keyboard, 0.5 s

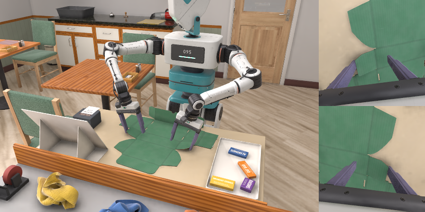R -143 815 1309, 24 97 -10, -87 25 42, 99. L 107 814 1187, -23 97 13, -87 -26 43, 100. Base. Camera 845, 0 45 89, 100 1 0

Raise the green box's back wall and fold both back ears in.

R> d8 r24 s7 i8 q4 l13 x29 L> a10 r24 w2 i15 e4 j2 x29
